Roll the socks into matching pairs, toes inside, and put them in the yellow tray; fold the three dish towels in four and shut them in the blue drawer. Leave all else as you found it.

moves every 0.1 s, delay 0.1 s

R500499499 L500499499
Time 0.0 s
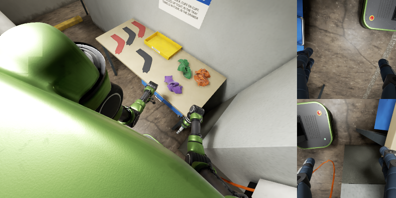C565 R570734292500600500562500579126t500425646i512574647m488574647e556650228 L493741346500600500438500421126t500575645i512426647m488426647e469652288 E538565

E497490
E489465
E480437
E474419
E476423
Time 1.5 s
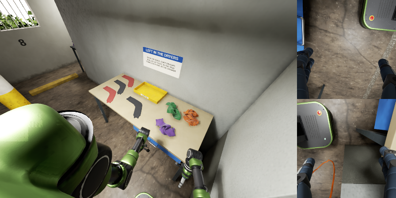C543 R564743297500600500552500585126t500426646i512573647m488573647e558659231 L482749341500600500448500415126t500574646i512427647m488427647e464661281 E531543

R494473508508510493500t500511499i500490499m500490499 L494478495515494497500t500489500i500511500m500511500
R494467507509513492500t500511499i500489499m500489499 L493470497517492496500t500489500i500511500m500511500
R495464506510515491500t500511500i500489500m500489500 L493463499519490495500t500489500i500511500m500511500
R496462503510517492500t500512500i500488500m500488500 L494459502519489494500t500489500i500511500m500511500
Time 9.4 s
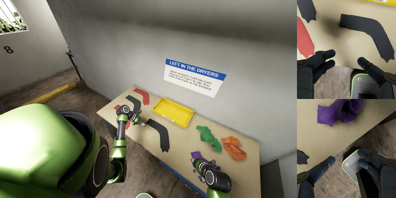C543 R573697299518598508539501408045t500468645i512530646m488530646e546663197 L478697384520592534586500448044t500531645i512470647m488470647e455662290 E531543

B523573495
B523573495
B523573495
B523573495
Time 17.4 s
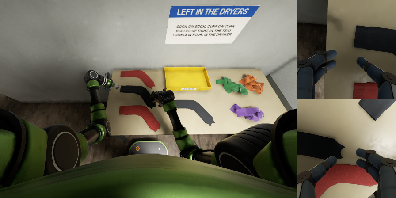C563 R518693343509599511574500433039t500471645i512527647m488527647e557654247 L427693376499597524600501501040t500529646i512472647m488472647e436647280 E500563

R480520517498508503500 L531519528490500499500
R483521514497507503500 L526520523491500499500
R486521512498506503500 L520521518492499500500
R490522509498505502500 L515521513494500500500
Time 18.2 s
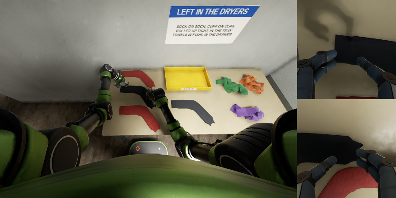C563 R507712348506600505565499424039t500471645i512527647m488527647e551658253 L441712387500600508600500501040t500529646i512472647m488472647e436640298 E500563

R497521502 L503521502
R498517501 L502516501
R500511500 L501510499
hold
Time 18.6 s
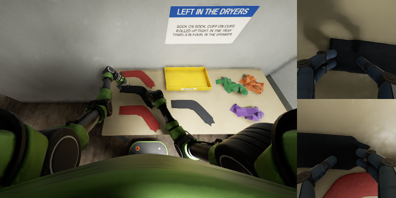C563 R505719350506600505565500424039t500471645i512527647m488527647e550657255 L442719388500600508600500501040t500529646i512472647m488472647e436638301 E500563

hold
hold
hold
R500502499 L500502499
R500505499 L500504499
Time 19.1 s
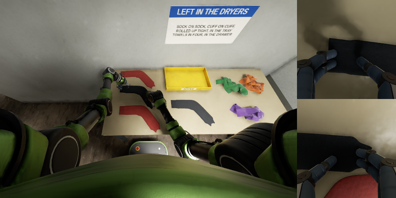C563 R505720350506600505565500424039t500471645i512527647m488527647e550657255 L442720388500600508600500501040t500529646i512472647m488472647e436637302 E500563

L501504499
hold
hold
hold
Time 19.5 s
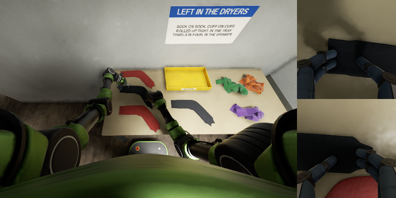C563 R505722350506600505565500424039t500471645i512527647m488527647e550657255 L442722388500600508600500501040t500529646i512472647m488472647e436637302 E500563

R500502499 L500501499
R500503499 L500502499
R500503499
hold
hold
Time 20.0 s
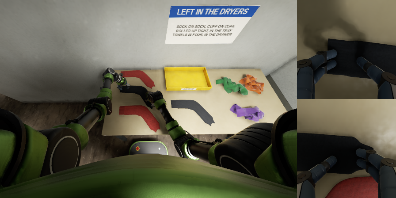C563 R505722350506600505565500424039t500471645i512527647m488528647e550657256 L442722388500600508600500501040t500529646i512472647m488472647e436636303 E500563

hold
R500502500499500499500t500505500i500495500m500495500 L502501499500499503500t500494500i500505500m500505500
R499502501497500498500 L503501499500499505500
R499502502i500494500 L504502499500499505500i500505500
R498502502498500498500t500505500i500494500m500495500 L505502499t500494500i500505500m500505500
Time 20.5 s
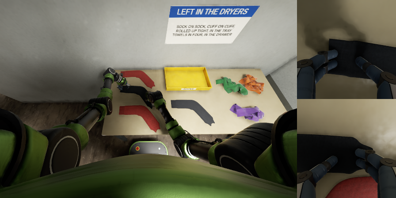C563 R506718354507600503565498424032t500475645i512524647m488524646e550652261 L443717392497600508600503502032t500525646i512476647m488476646e438632306 E500563

R498502502t500505500i500494500m500495500 L505502499500500502500t500495500i500505500m500505500
R498502502i500494500m500495500 L505502499t500495500i500505500m500505500
R498502502t500504500i500494500m500495500 L504502499t500495500i500505500m500505500
R498502502t500504500i500494500m500495500 L504502499t500496500i500505500m500505500
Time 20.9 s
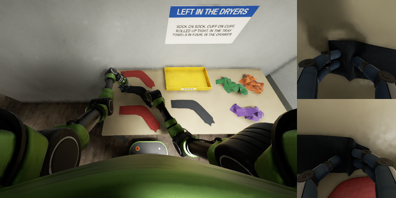C563 R505718355508600503565496424022t500480645i512517647m488519646e549652263 L444718392495600508600505502021t500519645i512481647m488481647e439632306 E500563

R498502502t500504500i500494499m500495500 L504501498t500496500i500505500m500505500
R498502502t500504500i500494499m500496500 L504501498t500496500i500505500m500505500
R498502502t500504501i500495500m500496501 L505501498t500496501i500505500m500505500
R498502502i500495500m500496500 L505501499t500496501i500505500m500505500
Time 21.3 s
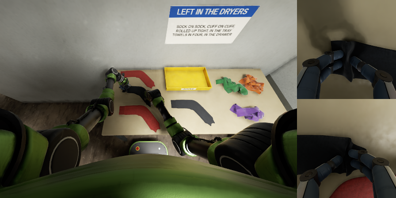C563 R504718356509600502565496424012t500484645i512512646m488514646e549652264 L445718392495600508600505502012t500515645i512486647m488486646e440633306 E500563

R498502502t500504500i500496500m500496500 L505501499t500496500i500505500m500505500
R498502502t500505500i500495500m500495500 L505502499t500495500i500506500m500505500
Ri500495500 Lt500495500i500506500m500505500
R499502501t500504500i500495500m500496500 L503502498i500506499m500505500
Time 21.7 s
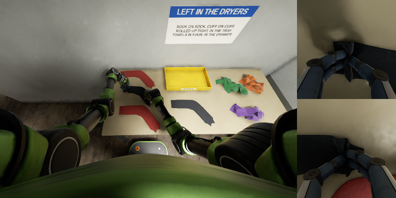C563 R503718357509600502565496424003t500489645i512507647m488510646e548652265 L446718392495600508600505502002t500510645i512491647m488490647e440633306 E500563

Rt500505500i500494499m500495500 L502502498t500499500i500507499m500506500
Rt500505500i500494499 L502502498i500508499m500506500
Rt500501500m500495500 Lt500494498i500506498m500504498
Rt500506497i500493497m500495498 Lt500484493i500512494m500511495
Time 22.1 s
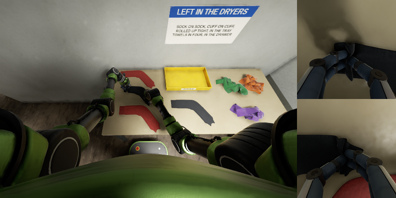C563 R503717357509600502565496424000t500491646i512506648m488508647e548651266 L447717392494600508600505502000t500510646i512494648m488493648e441633306 E500563

Rt500515492i500485493m500488494 Lt500476488i500518490m500517491
Rt500523487i500480489m500482491 Lt500475485i500520488m500519490
Rt500525486i500478488m500482491 Lt500475486i500520489
Lt500476486
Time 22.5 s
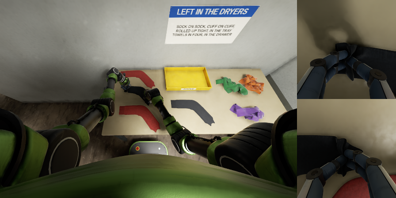C563 R503718357509600502565496424000t500492645i512504648m488506646e548651266 L447717392495600508600505502000t500508646i512494648m488494647e441633306 E500563

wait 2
R502499499 L501498500
R503494501 L502494501
R504487503 L503487503
R504480505t500523487 L504479505
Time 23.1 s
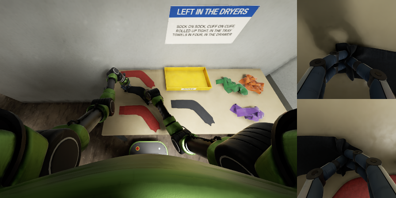C563 R503717357509600502565496424000t500493645i512504648m488505646e548651266 L447717392495600508600505502000t500507645i512494647m488495646e441633305 E500563

R505473506 L505472505
R505468506 L505468505
R505463506 L505463506
R504459506 L504458506
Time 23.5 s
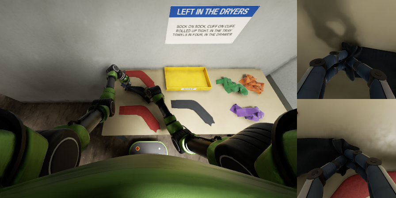C563 R504715356509600502565496424000t500493645i512504648m488505646e547656262 L448715390495600508600505502000t500507645i512494647m488495646e440638301 E500563

R503452507 L504451506
R503446506 L503446506
R503443506 L503443505
R504444505 L503445505
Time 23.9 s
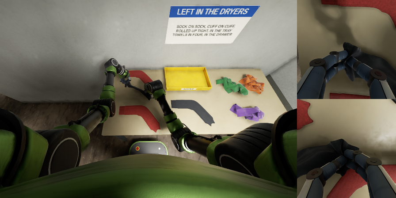C563 R504701358509600502565496424000t500493645i512504648m488505646e546655264 L449701393495600508600505502000t500507645i512494647m488495646e441638301 E500563

R504453504 L504452504
R504463503 L504462503
R505476501 L505476501
R507487500 L506487500
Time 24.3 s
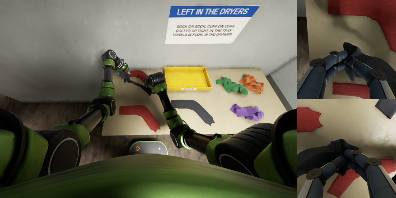C563 R505686360508600502565496424000t500493645i512504648m488505646e545654268 L450686394495600508600505502000t500507645i512494647m488495646e441637303 E500563

R509494499 L509495498
R511498499 L511497498
R513500498 L513499497
R515500497 L515499497500499500500
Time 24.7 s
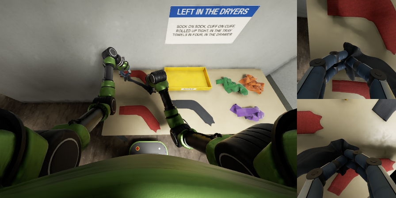C563 R508683360509600502565496424000t500493645i512504648m488505646e545654269 L452683394495600508600505502000t500507645i512494647m488495646e442636303 E500563

R518500497 L518500497
R520499497 L520499497
R523499496500499500500 L522499496
R525499496 L524499496
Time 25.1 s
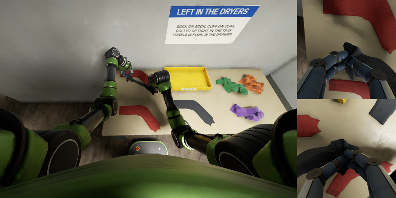C563 R513683359509600502565496424000t500493645i512504648m488505646e547655267 L457683394495600508600505502000t500507645i512494647m488495646e444637303 E500563

R528500496 L527499495
R530500495 L529499495
R532500494 L532499494
R534499494 L534499493500499500500
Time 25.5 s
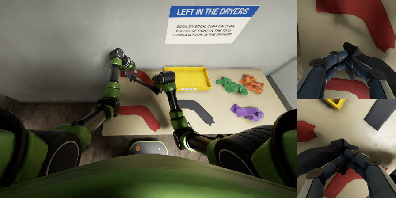C563 R521683358508600502565496424000t500493645i512504648m488505646e549656265 L465683393494600508600505503000t500507645i512494647m488495646e447638302 E500563

R536499494 L536500493
R538500493 L538500492
R540499493 L540499492
R542500492500499499500 L542499491
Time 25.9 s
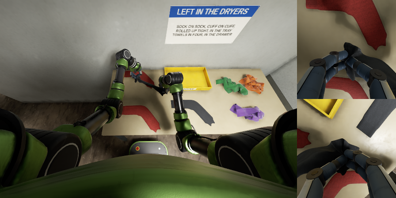C563 R531683357508600502566496425000t500493645i512504648m488505646e552656262 L476683391494600508600506503000t500507645i512494647m488495646e451638301 E500563

R545500491 L544499491
R547500491 L546499490
R549499491 L549499490
R550499490 L550499489500499499500
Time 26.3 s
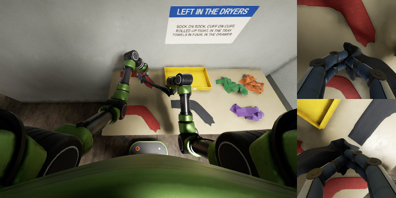C563 R545683355509600502566496425000t500493645i512504648m488505646e555657259 L489683389494600508600506503000t500507645i512494647m488495646e457638300 E500563

R553499489 L552499488
R554499489 L554500487
R556499488500499500500 L556499487
R558499488 L558499486
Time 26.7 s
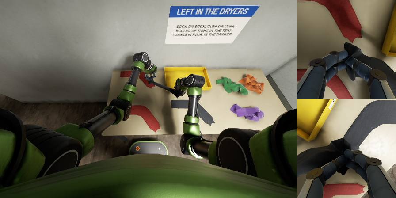C564 R559677354509600502566496425000t500493645i512504648m488505646e556651259 L503677387494600507600505505000t500507645i512494647m488495646e462632300 E500563

R560500487 L560499486
R562500487 L561499485
R564500485 L563499484
R566499485 L565499484501499500500
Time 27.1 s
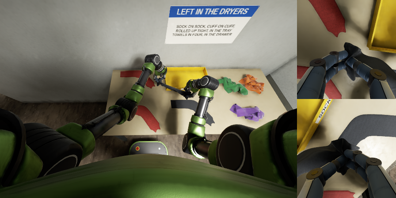C564 R578677350508600502567496426000t500493645i512504648m488505646e559651259 L521677383494600507600505505000t500507645i512494647m488495646e470629300 E500563

R568499484 L567499482
R569499483 L568499482
R571499482500499499500 L570499481
R572499482 L571499481500500499500
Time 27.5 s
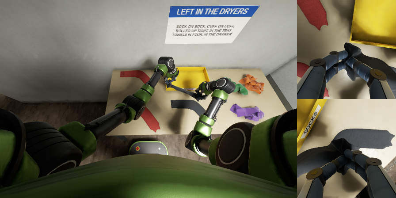C564 R599677346508600503567496426000t500493645i512504648m488505646e564650261 L542677379494600508600506506000t500507645i512494647m488495646e480624301 E500563

R570499482 L570498480
R567498483 L566498481
R557498484 L556498483
R546498487 L545498486
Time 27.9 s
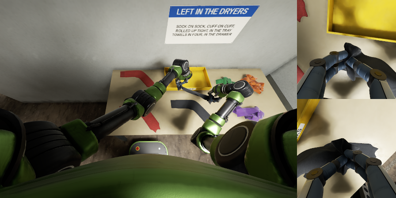C564 R620677341508600503568496426000t500493645i512504648m488505646e572648265 L564677373494600507600506506000t500507645i512494647m488495646e493613302 E500563

R529499491 L528498490
R515498495
hold
hold
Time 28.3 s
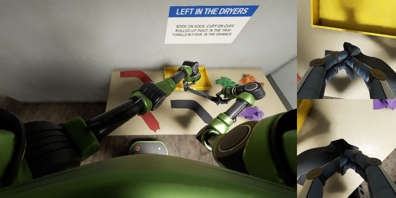C564 R632677338508600503568496426000t500493645i512504648m488505646e578646267 L575677370494600507600505506000t500507645i512494647m488495646e501601305 E500563

hold
hold
hold
hold
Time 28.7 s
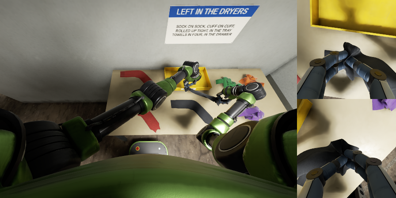C564 R633677338509600502568496426000t500493645i512504648m488505646e578646267 L576677370495600508600505506000t500507645i512494647m488495646e502600305 E500563

R498499499 L498499498
hold
hold
R498498499 L497498498500499500500
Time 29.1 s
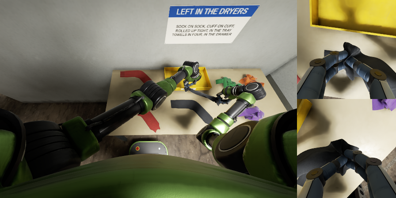C564 R632677338509600502568496426000t500493645i512504648m488505646e578646267 L576677370495600508600505506000t500507645i512494647m488495646e502600305 E500563

hold
hold
hold
R499499499
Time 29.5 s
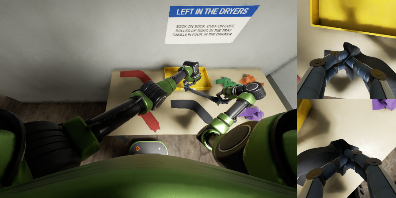C564 R632677338509600502568496426000t500493645i512504648m488505646e578646267 L576677370494600507600505506000t500507645i512494647m488495646e502600305 E500563

R499502499e502502502 L498502498e501499501
R499509499e502509502 L498509498e501506501
R499518499e502518502 L498518498e502514501
R499525499e502525501 L498524498e502521501
R499526499e502527502 L499525498e501525501
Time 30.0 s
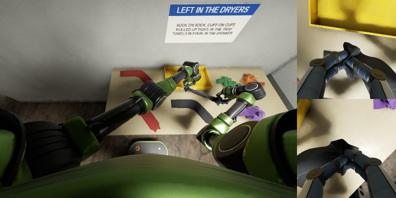C563 R632680335509600502567496426000t500493645i512504648m488505646e577648265 L575680367494600507600505506000t500507645i512494647m488495646e502602302 E500563

R499521499e502522502 L499520498e501520501
hold
hold
hold
